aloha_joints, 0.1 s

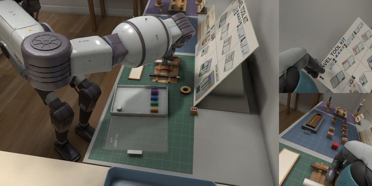R joints 116 15 -95 93 116 -61 -42, 579 199 24, -17 -8 -98, -39 92 0, 8, tips 24 38 133, 26 78 136, 9 54 93. L joints 87 73 -12 125 80 -104 38, 569 408 368, 0 0 -100, -100 0 0, 119, tips 21 14 152, 30 -130 154, 6 -130 154. Torso joints 348. Camera 1068 -568 643, -48 57 -66, 78 62 -3
[1.515, 1.274, -0.206, 2.185, 1.392, -1.815, 0.667, 1.00, 0.021, 0.014, 0.152, 0.030, -0.130, 0.154, 0.006, -0.130, 0.154, 2.025, 0.268, -1.658, 1.615, 2.016, -1.058, -0.735, 0.07, 0.024, 0.038, 0.133, 0.026, 0.078, 0.136, 0.009, 0.054, 0.093, 0.348]

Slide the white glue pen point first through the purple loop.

[1.515, 1.274, -0.205, 2.185, 1.393, -1.815, 0.667, 1.00, 0.021, 0.014, 0.152, 0.030, -0.130, 0.154, 0.006, -0.130, 0.154, 2.021, 0.265, -1.676, 1.611, 2.016, -1.041, -0.743, 0.07, 0.024, 0.038, 0.133, 0.026, 0.078, 0.136, 0.009, 0.054, 0.093, 0.348]
